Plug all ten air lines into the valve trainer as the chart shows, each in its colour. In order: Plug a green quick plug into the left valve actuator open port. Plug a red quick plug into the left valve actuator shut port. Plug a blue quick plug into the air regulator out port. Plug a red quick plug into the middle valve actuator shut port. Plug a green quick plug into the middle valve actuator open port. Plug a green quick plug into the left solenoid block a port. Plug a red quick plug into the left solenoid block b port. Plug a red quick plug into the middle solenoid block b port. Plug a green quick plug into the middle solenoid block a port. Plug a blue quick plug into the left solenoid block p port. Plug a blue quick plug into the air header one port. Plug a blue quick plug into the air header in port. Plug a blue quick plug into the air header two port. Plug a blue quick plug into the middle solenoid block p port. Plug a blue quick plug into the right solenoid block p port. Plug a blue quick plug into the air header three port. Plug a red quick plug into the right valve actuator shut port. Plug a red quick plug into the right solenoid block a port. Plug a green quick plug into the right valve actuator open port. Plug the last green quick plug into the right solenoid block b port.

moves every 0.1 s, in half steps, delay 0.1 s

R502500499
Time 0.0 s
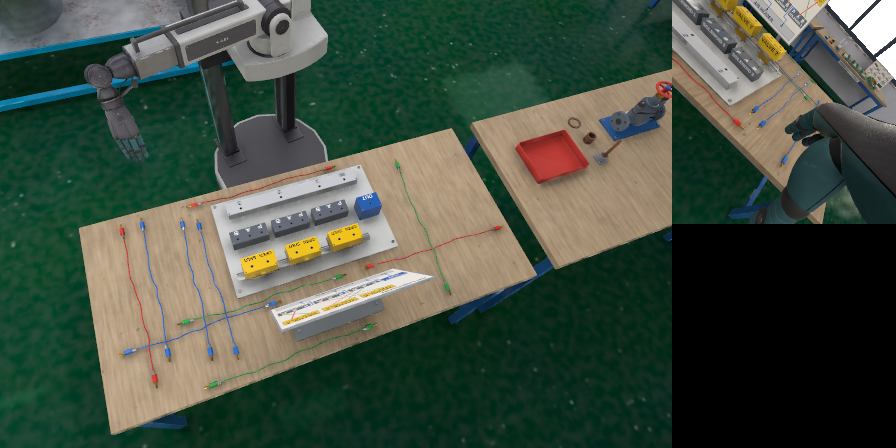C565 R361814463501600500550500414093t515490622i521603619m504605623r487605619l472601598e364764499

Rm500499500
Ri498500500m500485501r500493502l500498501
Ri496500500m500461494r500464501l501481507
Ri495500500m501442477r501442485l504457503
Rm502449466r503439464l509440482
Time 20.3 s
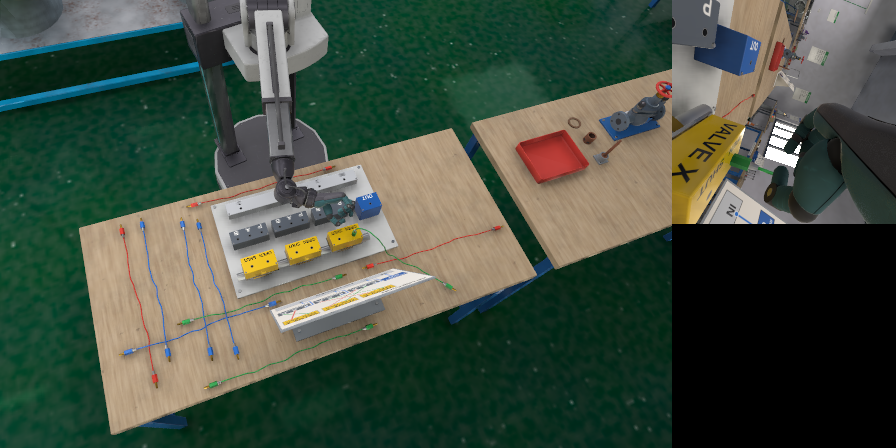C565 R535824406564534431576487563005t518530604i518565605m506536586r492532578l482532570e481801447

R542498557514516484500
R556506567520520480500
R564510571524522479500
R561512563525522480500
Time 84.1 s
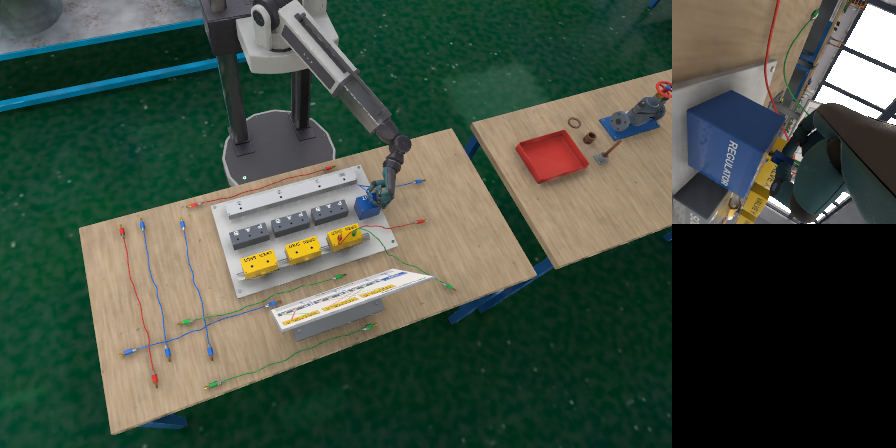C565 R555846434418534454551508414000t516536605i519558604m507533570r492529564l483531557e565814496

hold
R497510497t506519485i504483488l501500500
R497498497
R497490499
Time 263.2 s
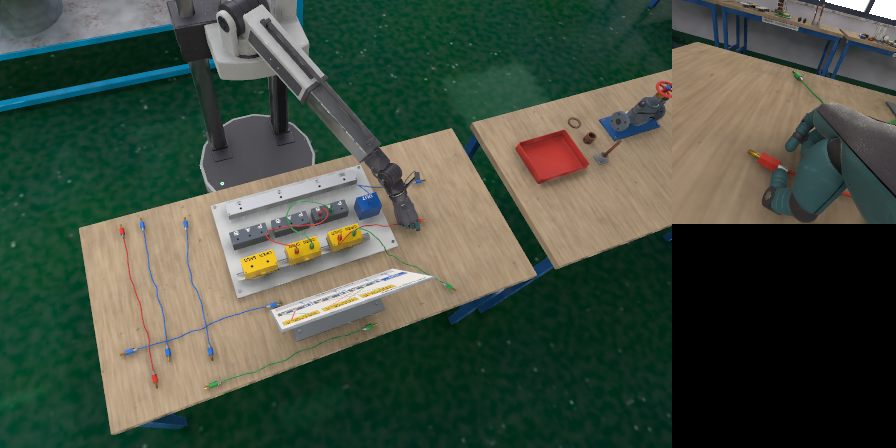C565 R601867427543590507523497403009t518528604i517568605m506535581r491531576l481531569e553816467

R480478492m500501503
Rm500501503
Rm500501503
R500500500
Rm500501502
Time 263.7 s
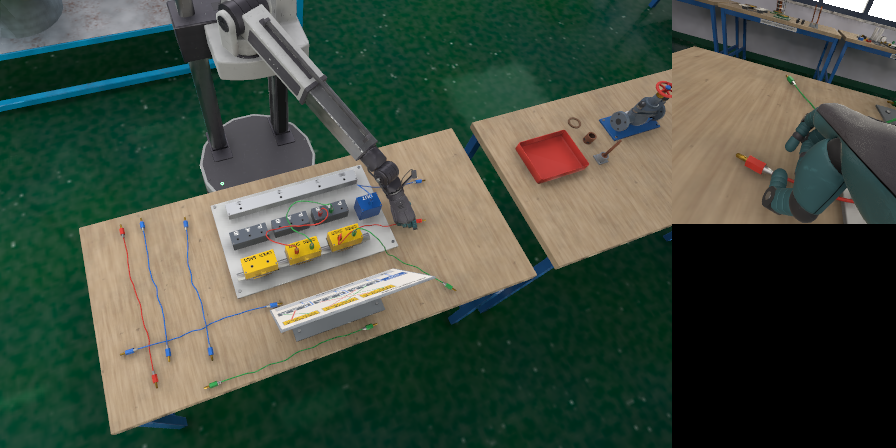C565 R598865427542590507523497403010t518528604i517568605m507536586r491531578l482532570e551814466

hold
hold
R500498500
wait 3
R515506505499508498500
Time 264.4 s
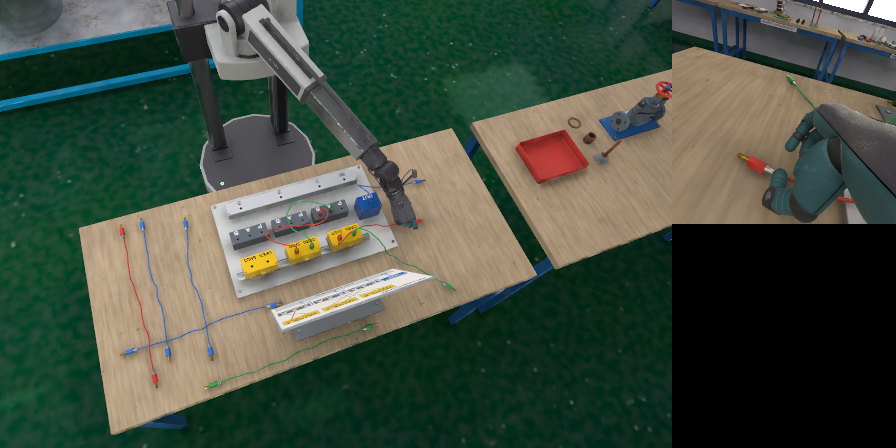C565 R598864427543590507523497403010t518528604i517568605m507537587r491531578l482532570e551814466

R529516511499514498500
R529524511500514500500
R519526506
R509524501500504500500
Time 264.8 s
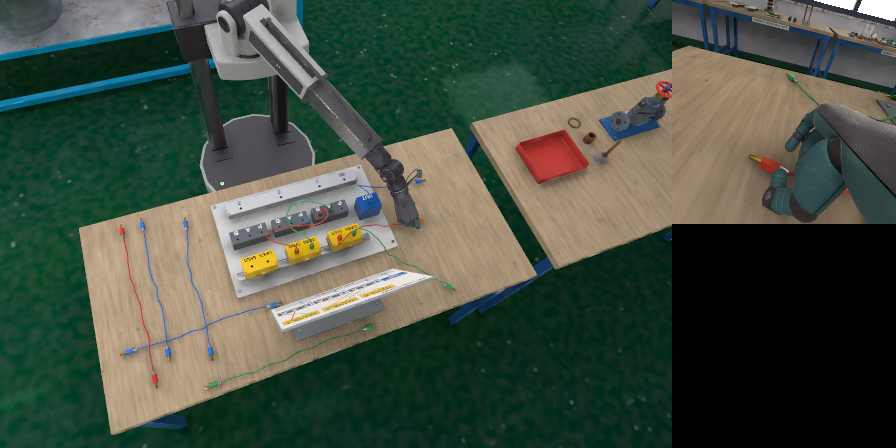C565 R603868429543590504516497401010t518528604i517568605m507537587r491531578l482532570e557818470

R503522501
R500518500
R500514500
R499508498
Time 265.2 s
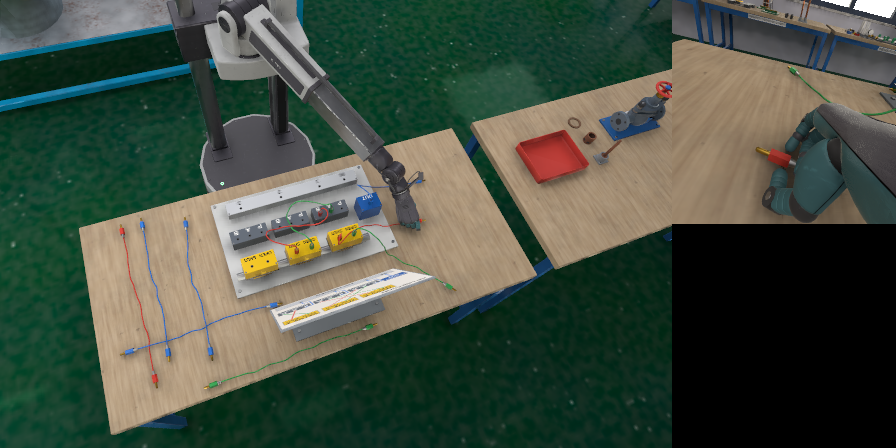C565 R604872429543590503515496401010t518528604i517568605m507537587r491531578l482532570e558821470

hold
hold
Rt499503501i500497500
Rt500505500i501495499
hold
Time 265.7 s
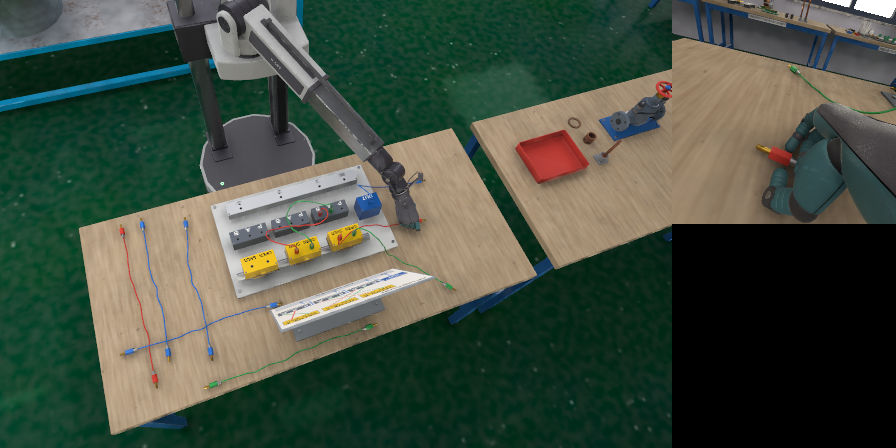C565 R604873429543590503515496401008t518529604i518566605m507537587r491531578l482532570e558821470

Rt499503500i501495499
R499502498i501496500
Rt499501501i500496500
Rt499500501i499500500
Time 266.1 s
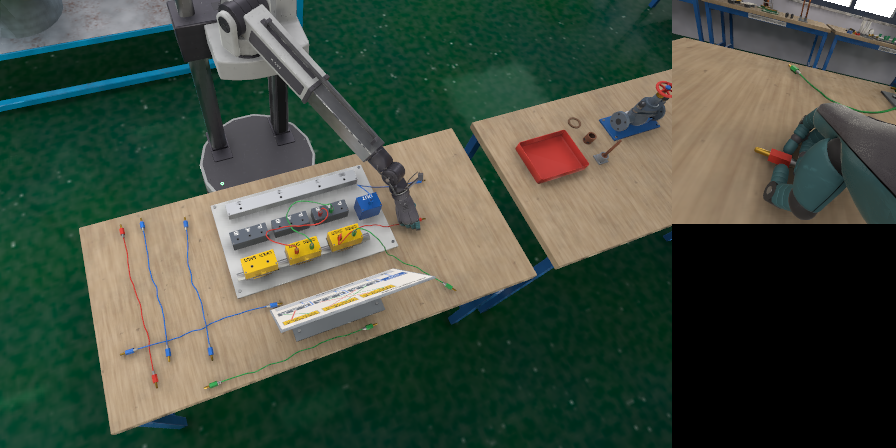C565 R604873429543590503515496401002t518532603i519561605m507537587r491531578l482532570e558821470

Rt499502499i500496498m500499499r500500499
Rt500506498i502492496m500498496r500499496l501500497
Rt500509496i502490494l502499496
R499498498m500498496r500499496
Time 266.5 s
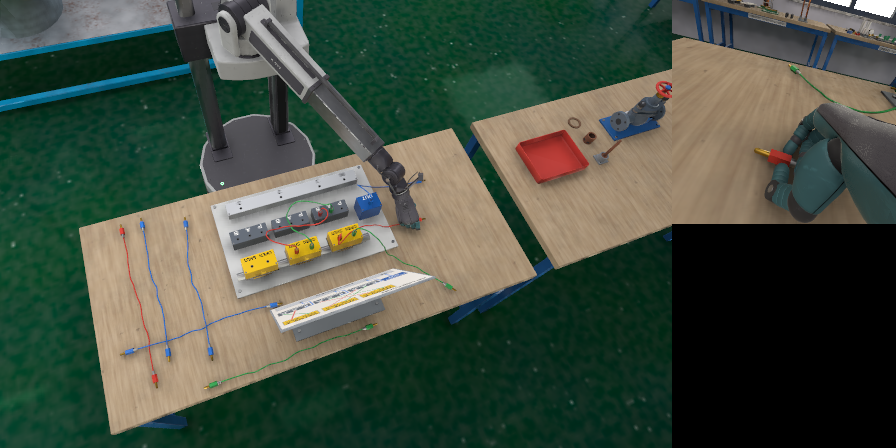C565 R604873429543590503515496401000t519534603i519560604m507535584r491531576l482532568e558822470

R499492498i502491495m500498496r500499496l502499496
R499484498t500507497i502493496m500498496r500499496l501499496
R497478499t500506497i501495498m500499496r500499496l501499496
R495470498t499503498i499497499m500499496r500499496l501500496
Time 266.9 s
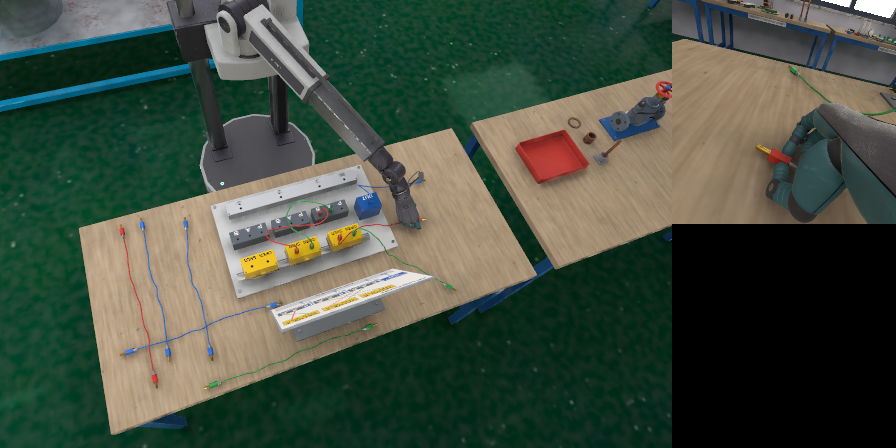C565 R605871429543590503514496401000t518535604i520558603m507533580r492530572l483530563e558819470

R493462498m500499496r500499496
R493466498t500502497m500499496r500499496
Rm500500497r500500496l500501499
hold
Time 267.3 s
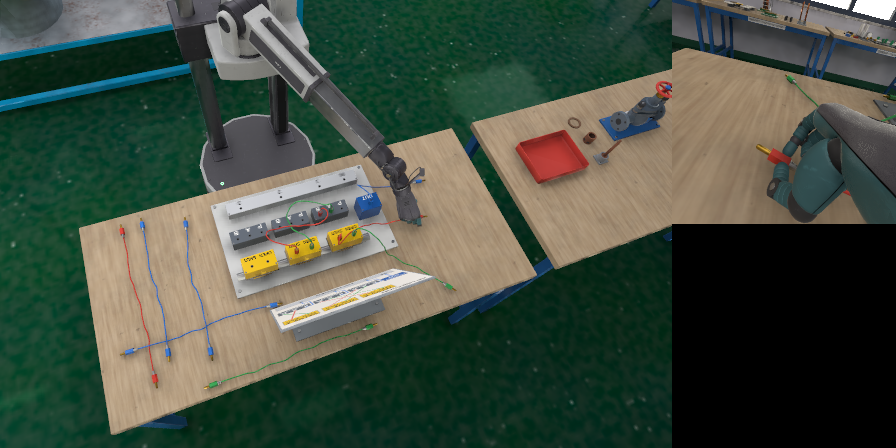C565 R603864429543590503515496401000t518535604i519558603m507532575r492528568l484530559e557814471

R499500498
hold
R499506498
R499516498
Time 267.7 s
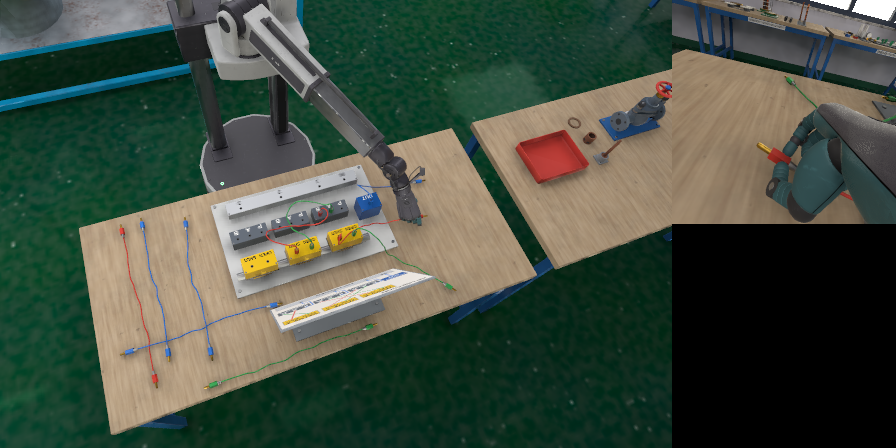C565 R604864429543590503515496401000t519535604i519558603m507532574r492529567l483531558e557814470

R497526499
R497528499
R499526498t498502498i501496498m500500499r500501498
R499522498
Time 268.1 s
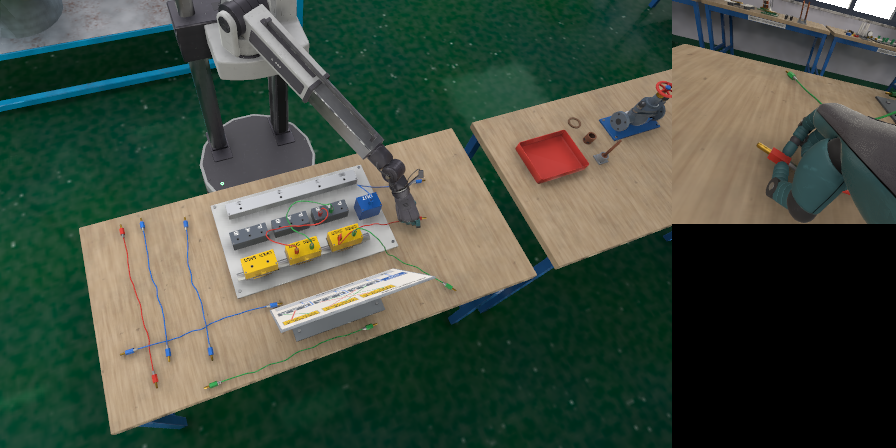C565 R604869429543590503515496401000t519535604i519558603m507532574r492529567l483531558e557819470

R497514499
R497506499
hold
Ri501495497m500500499r500500497
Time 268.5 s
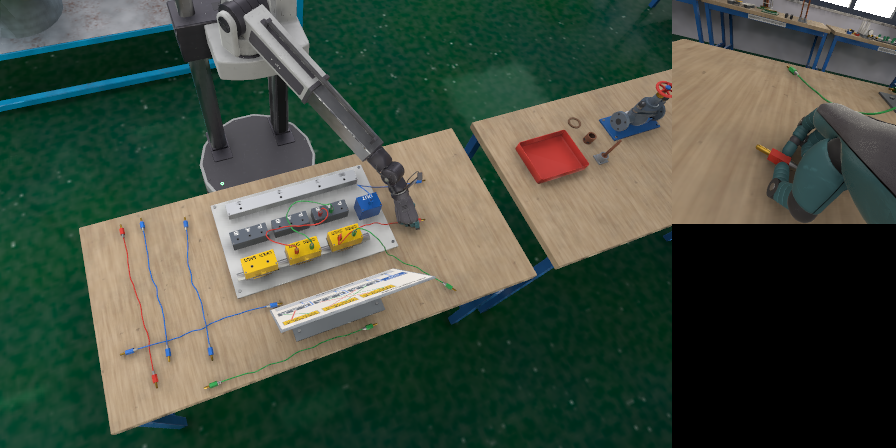C565 R604872429543590503515496401000t518535604i519558603m507532573r492530566l483531558e557821470

Rt499503498i501494497m500500498
Rt500504497l501500500
Rt500502499i500497499m500500499r500500499l501500500
Rt500499500i500501500m500500501r500500501l500500501
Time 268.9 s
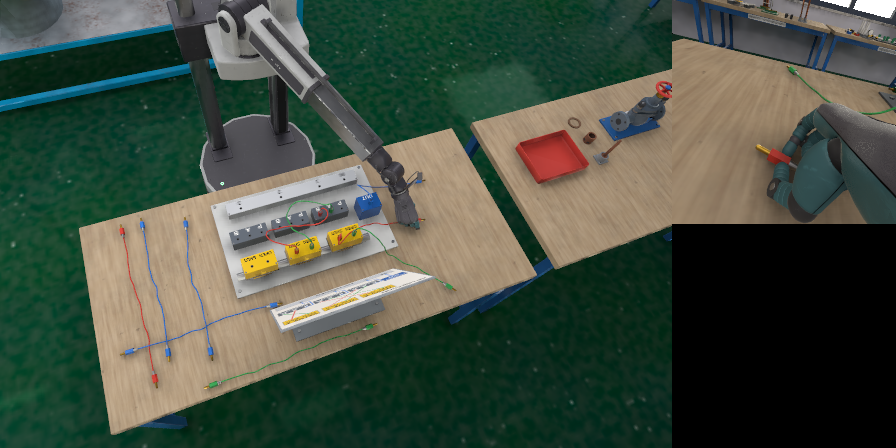C565 R603872429543590503515496401000t518535605i519558603m507532571r492529565l483531558e557821470

Rl500500501
Rt500498500i500501500
Ri500501500m500500501
Rt500497500i500502501
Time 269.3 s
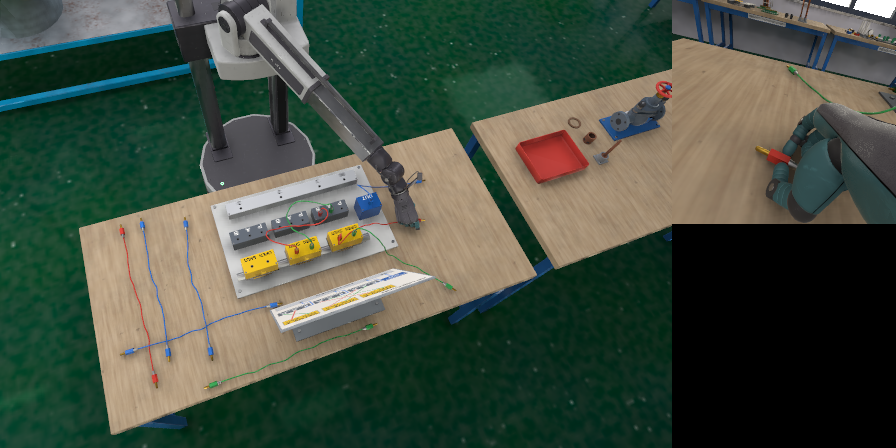C565 R603872429543590503515496401000t518534604i519559603m507532572r492529566l483531558e557821470

Rt499494500i499507501m500500503r500500502l500500502
Rt499493500i498510502m500502508r499501506l499501504
Rt499496500i498506501m500502509r499501507l500500508
Rm499503509r499501508l500501507
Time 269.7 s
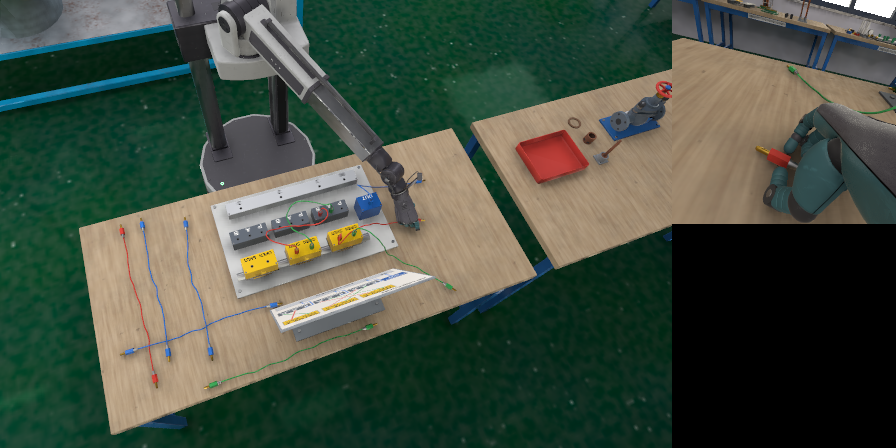C565 R603872429543590503515496401009t518527604i518568605m507533578r492530570l482531561e557821470

R490488497m500501503r500501503
R479474495t500501500m500501503r500501503l500501502
R470464494m500501503l500501502
R468464494r500500502l500501502
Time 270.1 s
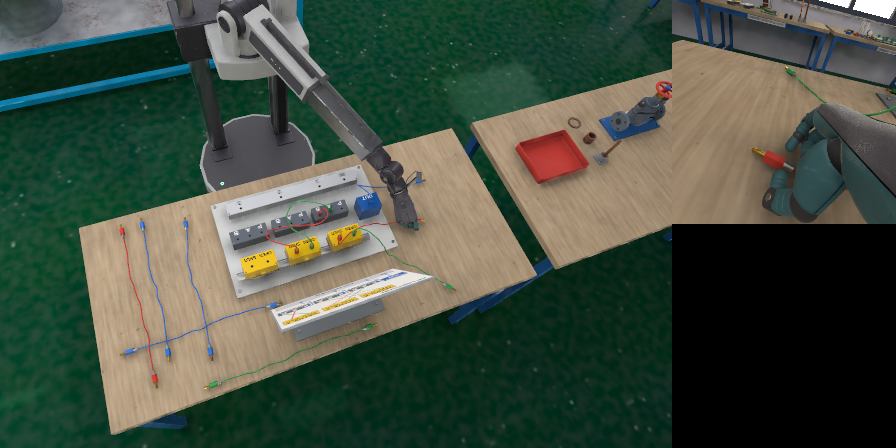C565 R601869428543590503514496401010t517527604i517568605m507535584r492531576l482532567e554817470

R477474495m500501502l500500504
R489488498
Rl500500501
R499500498l500500501
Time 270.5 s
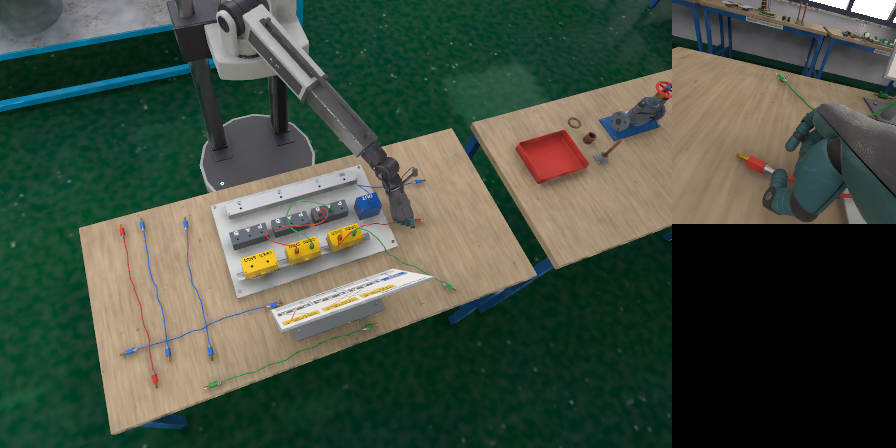C565 R597865428543590503515496401010t517528604i517568605m507536586r492531578l482532570e551814470

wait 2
R516506503500506500500
R532514507500512500500
R532524507500510500500
R520526503500506500500
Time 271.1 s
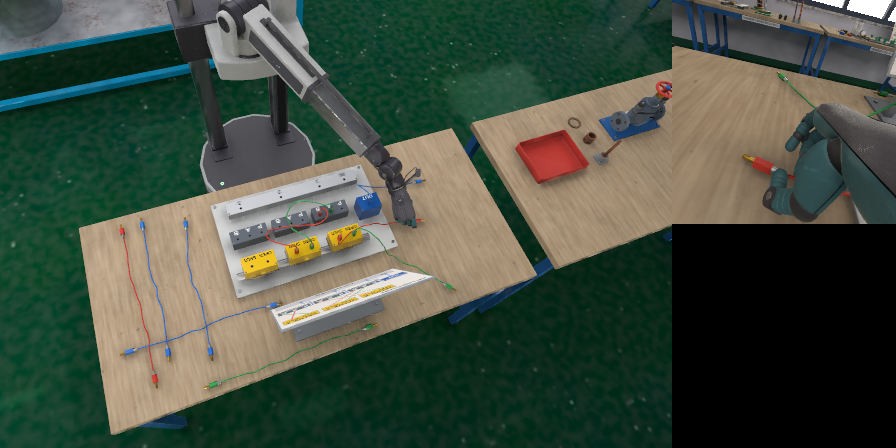C565 R601867429543590501509496401010t517528604i517568605m507536586r492531578l482532570e557817472

R511524500
R504522501
R500518500
R500514500
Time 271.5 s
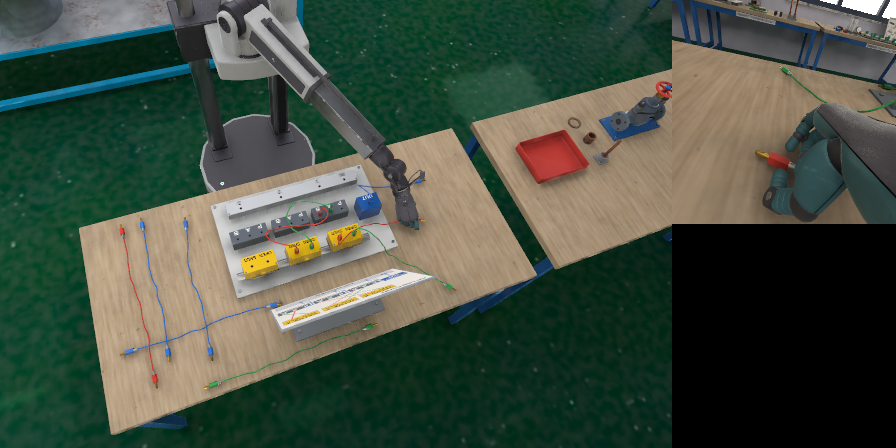C565 R604872429543590500508496400010t517528604i517568605m507536586r492531578l482532570e559821472

hold
R499504498
R499504498
hold
Rt500501501i500498500
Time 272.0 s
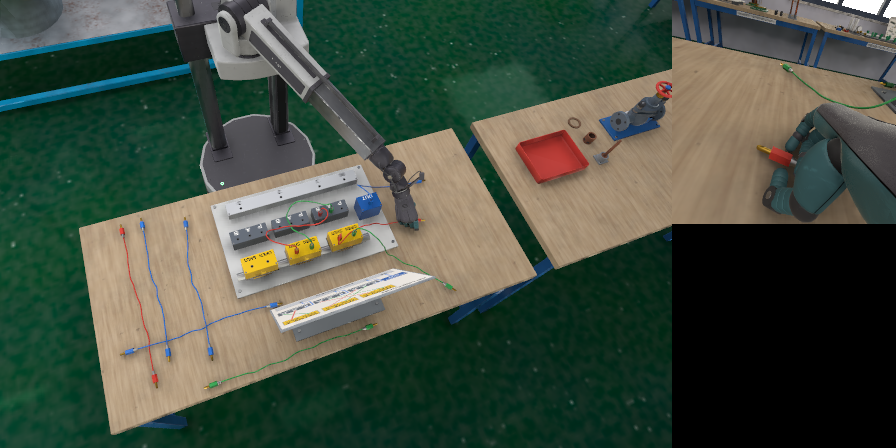C565 R604873429543590500508496400009t518528604i517568605m507536586r492531578l482532570e559821472

Rt500504501i501495500
hold
Ri501495499
Ri500495499
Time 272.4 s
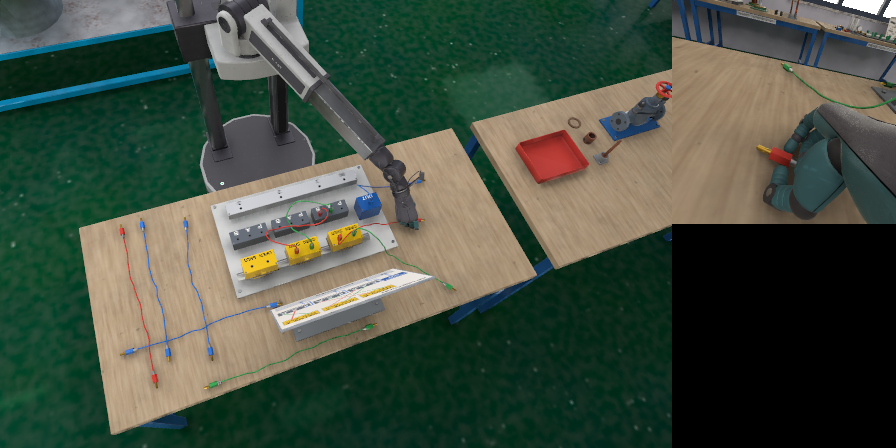C565 R604873430543590500508496400004t518531604i518563605m507536586r492531578l482532570e559821472

Rt499502500i500495499
Rt499502500i500495499
Rt499500500i500498499
Rt500505498i501494497m500499498r500499497l501500498
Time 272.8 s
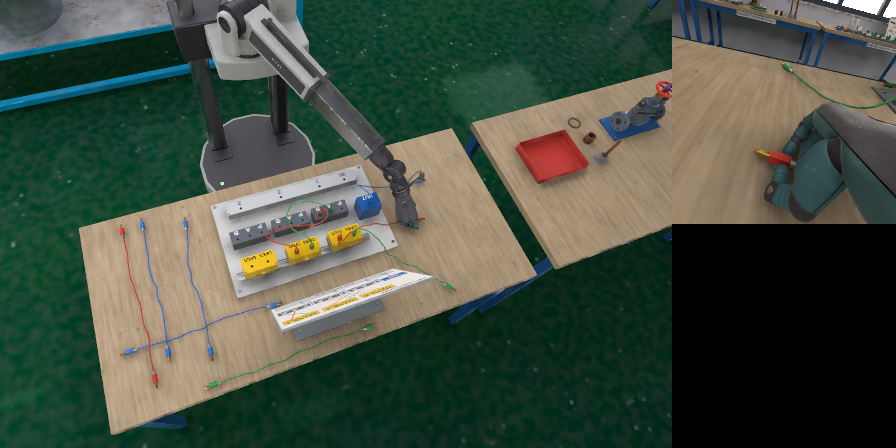C565 R604873430543590500508496400001t518532604i519560605m507536586r492531578l482532570e559821472

Rt500509497i502491495m500498496r500499496l501499496
Rt500509496i502490494m500498496r500499496l502499496
R499496496t500509496m500498496r500499496l502499496
R499488496m500498496r500499496l502500496
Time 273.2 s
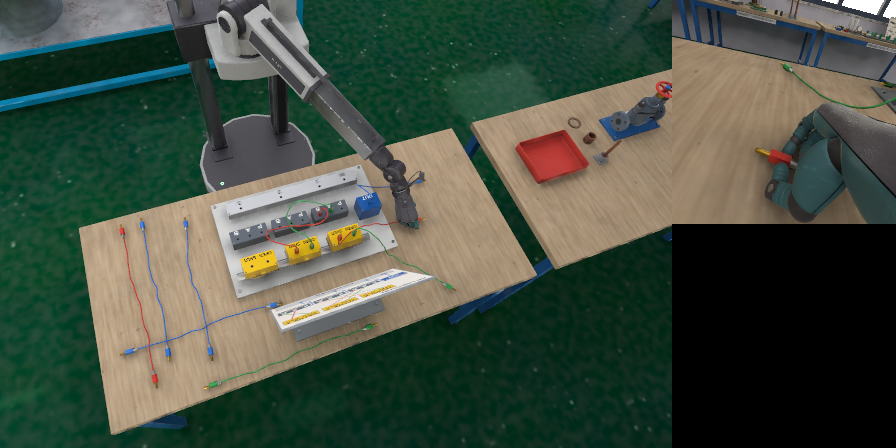C565 R604873429543590500508496400000t519534604i519558604m507534582r492530575l483531566e559821472

R497480499t500507496i502492495m500499496r500499496l501499496
R496474499t500504497i501496498m500499496r500499496l501499496
R495466498t499503498i500497499m500499496r500499496
R493462498m500499496r500499496l500500498
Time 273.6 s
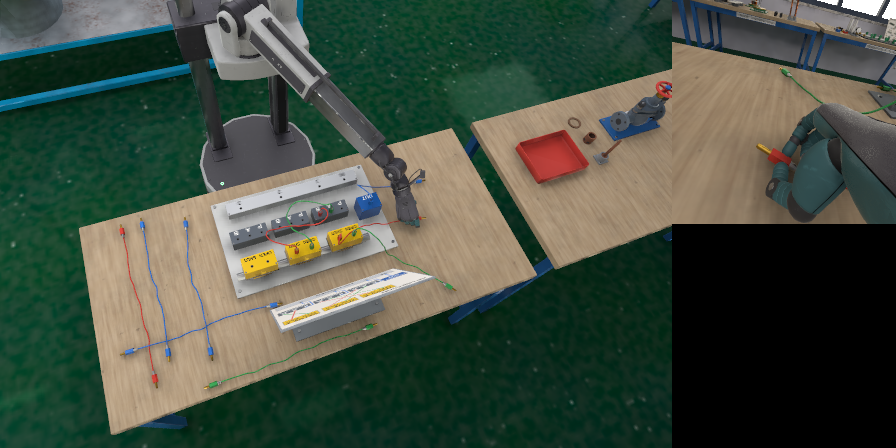C565 R603867429543590500508496400000t519535605i519558603m507532577r492529570l484530561e559817472

R495474498m500500497r500500496l500501499
Ri501496498m500500497
R499500498
hold
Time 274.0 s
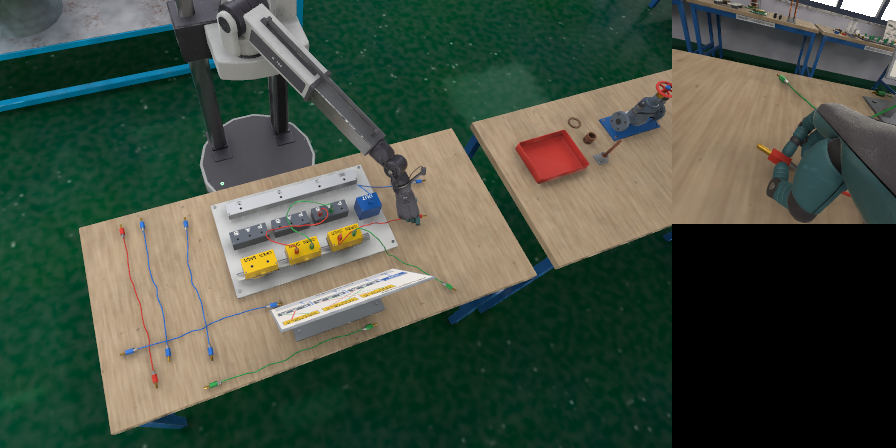C565 R603864429543590500508496400000t518535605i519558604m507532573r492529568l484531559e558814472

R498496501
R496480499499500498500
R494460500494498496500
R485438501488496496500
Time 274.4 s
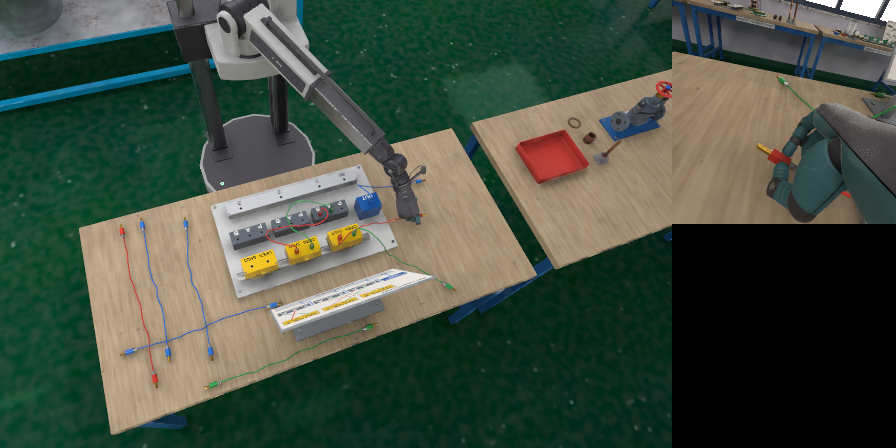C565 R602860429544590499508495400000t518535605i519558604m507532573r492529567l484531559e557811473

R477420502483492495500
R467410503479490495500
R461408503473488495500t500503497i501495497m500501499r500500497
R455408504469486496500t500504496i501494496m500500498l500500499
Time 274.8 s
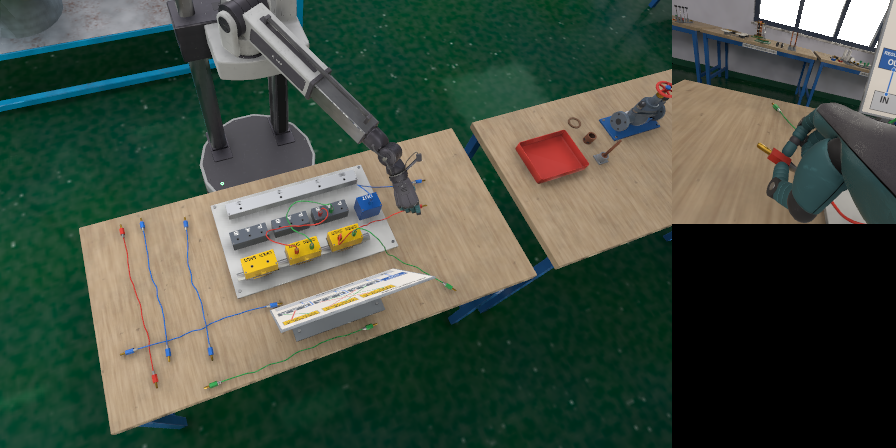C565 R597842430547587488515479403000t518535605i519558604m507532573r492529567l484531559e548800478

R448410504466484500500t500505496i501493496r500500497
R444412503464482500500r500500497
R442416504462482501500t500507495i502492495m500500499
R437420502459482504500r499500497
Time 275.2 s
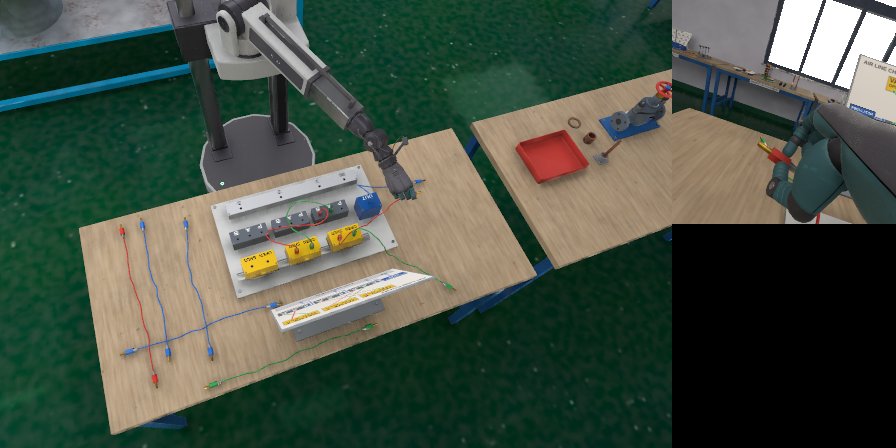C565 R586824431549583473526456414000t519535605i519557603m507532571r492529565l483531557e533791484

R432422501456482507500l501500500
R430428500454482508500m500500499
R427434499453482511500
R425440497452482513500
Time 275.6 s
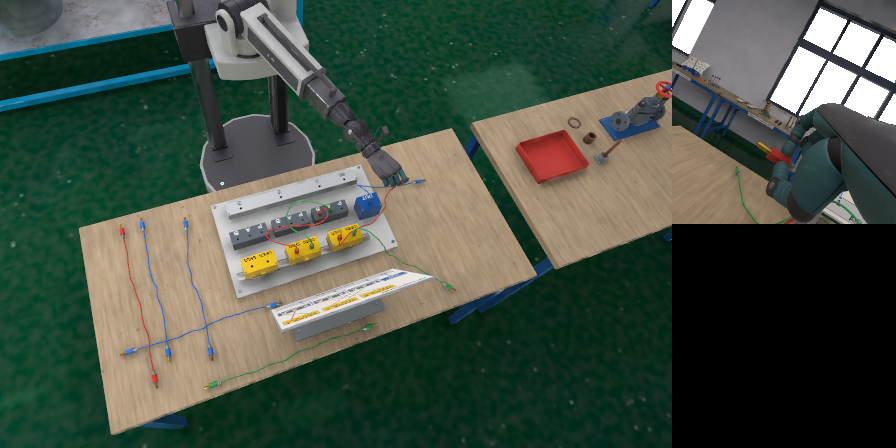C565 R572808431549574453540434437000t519536605i521557603m507532570r492528564l483531557e517786488

R424446495454484514500
R423454494455484516500
R425462491456484518500
R427470486454486521500
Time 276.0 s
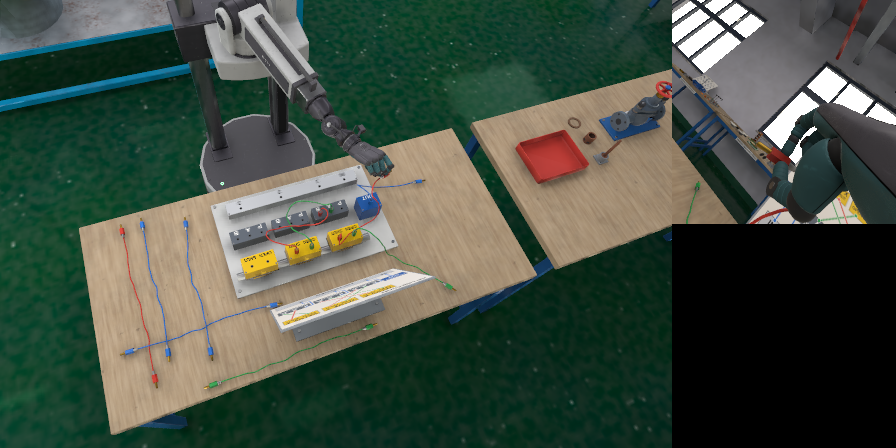C565 R556797430547561436555423467000t519536605i521557603m507532570r492528564l483531556e501783489

R430478483455486523500
R431486478458486524500
R428492477459486523500
R424500477460486525500
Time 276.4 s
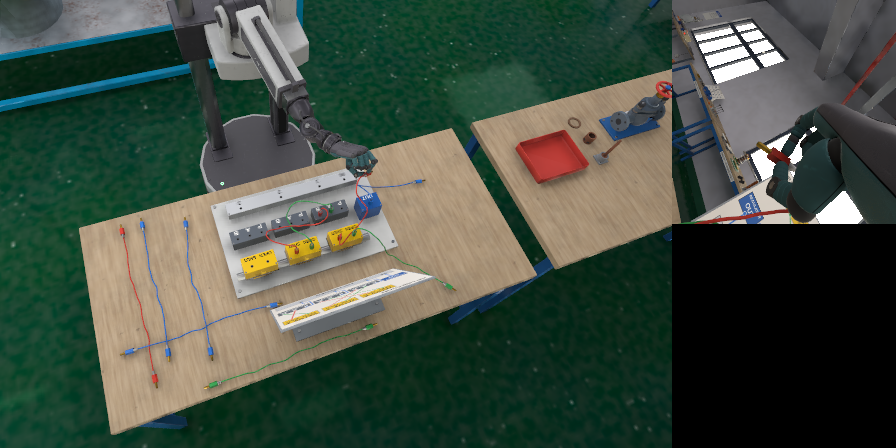C565 R541793426545547424570429497000t519536605i521557603m507532570r492528564l483531556e486783484

R422506477459484528500
R419514480462484531500
R415520484465484532500
R412528487465482532500
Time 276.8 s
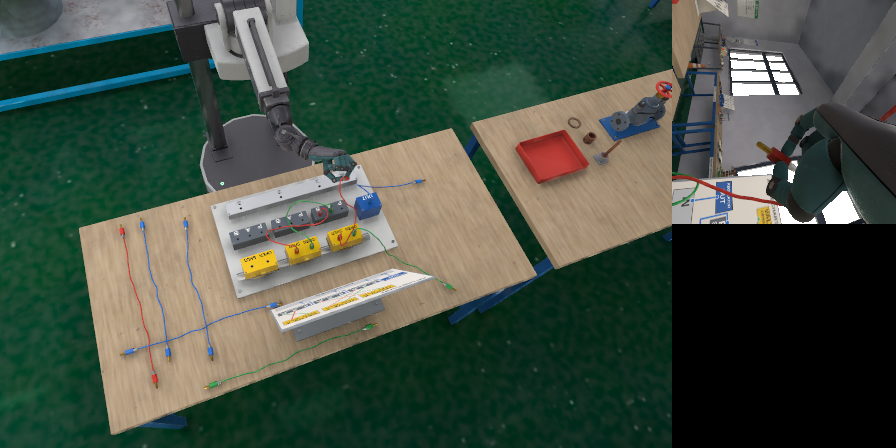C565 R524795423545534418582449524000t519536605i521557603m507532570r492528564l483531556e471785479

R409536490467480533500
R409548490471478532500
R412556487474476533500
R416564479479474531500
